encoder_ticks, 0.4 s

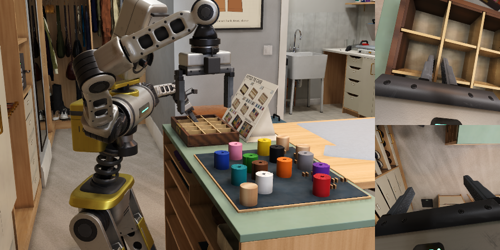R joints 163 51 -139 73 -56 115 -115, 378 -413 390, 0 0 -100, 81 59 0, 110. L joints 113 112 -106 41 -74 66 -53, 144 825 43, 49 21 -85, 40 -92 1, 18. Torso joints 428. Base. Camera 532 -1431 602, -18 95 -24, 98 19 -1
3899,2625,466,2875,1407,3359,736,110,3330,3328,841,2511,1208,2800,1444,18,428,0,0,2048

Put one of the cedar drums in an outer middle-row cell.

3897,2621,467,2867,1409,3363,732,110,3264,3336,961,2567,1156,2848,1503,18,424,0,0,2048
